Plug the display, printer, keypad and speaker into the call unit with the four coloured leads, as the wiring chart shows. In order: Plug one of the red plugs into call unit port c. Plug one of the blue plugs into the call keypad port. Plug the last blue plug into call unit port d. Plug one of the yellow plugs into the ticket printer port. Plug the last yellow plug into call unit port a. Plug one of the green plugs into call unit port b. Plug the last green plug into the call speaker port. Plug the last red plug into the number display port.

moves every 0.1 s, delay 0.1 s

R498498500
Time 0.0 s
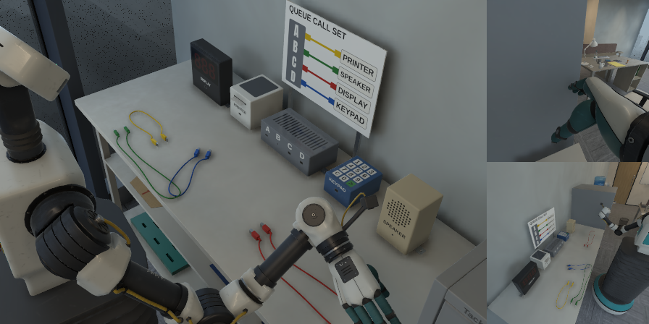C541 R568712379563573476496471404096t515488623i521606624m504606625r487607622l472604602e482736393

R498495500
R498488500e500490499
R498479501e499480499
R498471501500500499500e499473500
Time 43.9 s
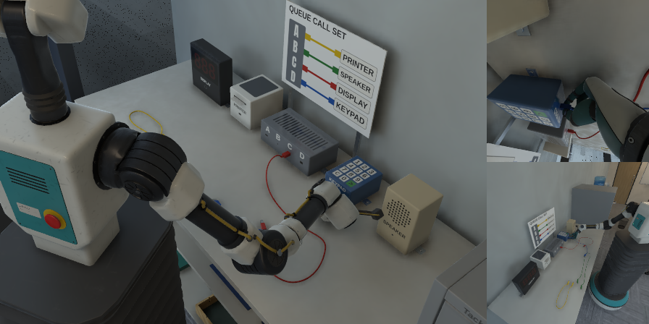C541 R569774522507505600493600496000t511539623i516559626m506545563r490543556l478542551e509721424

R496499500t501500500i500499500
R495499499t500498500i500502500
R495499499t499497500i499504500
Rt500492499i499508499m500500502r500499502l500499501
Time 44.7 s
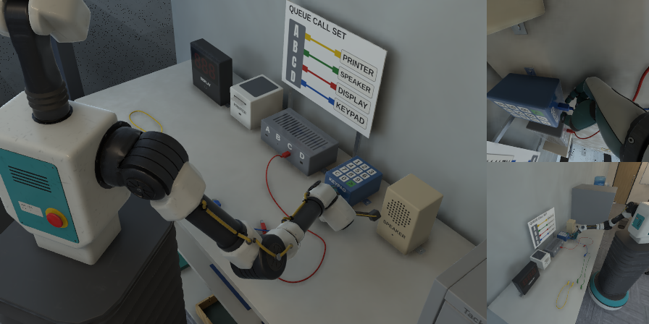C541 R568774522507504600494600497013t514527624i515566625m506544567r490540560l478540554e507722421

R497499493i500500501m500501504r500500502
R495498486m500500502r500500502
R493496478m500500502r500500502
R491492474m500500502r500500502
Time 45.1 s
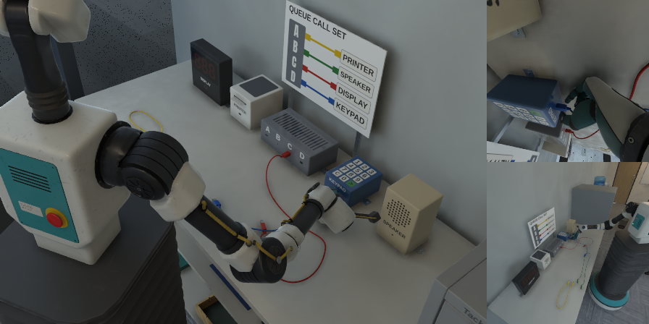C541 R567774519507504600494600496013t515527625i515567626m506544571r490540563l479539559e507723418

R488486478499497497500m500500502r500500502
R485481485498493492500r500500502
R483480489496488485500
R483482489494484479500
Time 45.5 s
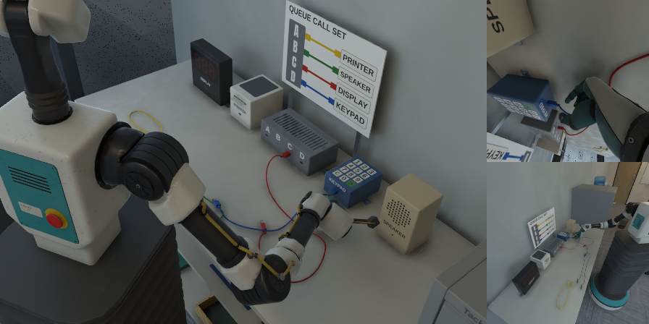C541 R562769509501506600502600494012t515528625i515567626m506544574r490540566l479540559e508720401

R484485490493482477500
R486488491493482477500
R487491492493482477500
R487492493493482477500
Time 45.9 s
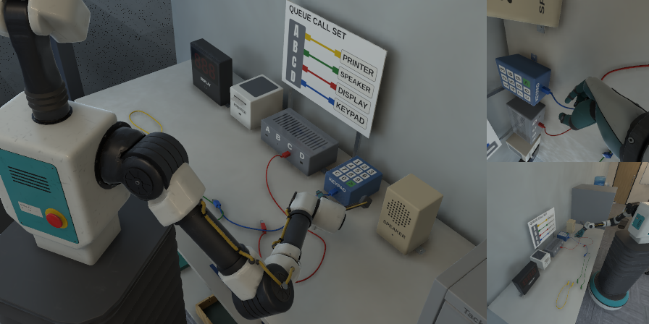C541 R555764505482518597532594489012t515528625i515566626m506544574r490540566l479540559e509717395

R487493494493482477500
R487493494493481476500
R488494494493482477500
R488494495493482477500
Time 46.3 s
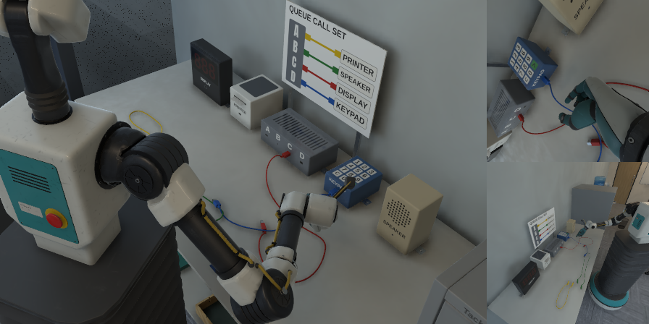C541 R549762501465539585568573494012t515528625i515566626m506544574r490540566l479540559e508716390

R487495495493482477500
R487495496493482477500
R487496496493482476500
R488497496493483477500
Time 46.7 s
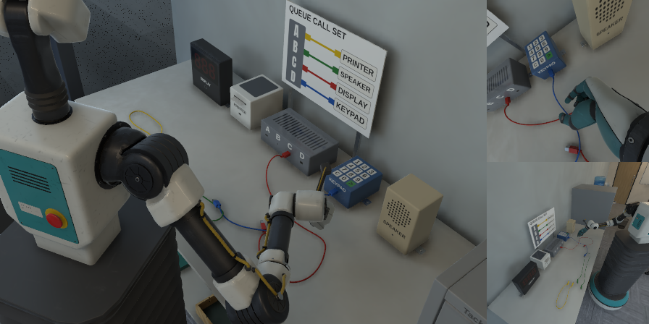C541 R545761499461558572586550507012t515528625i515566626m506544574r490540566l479540559e506717389

R490498497494486482500
R492498498496489487500
R496498499498494493500
R498499500
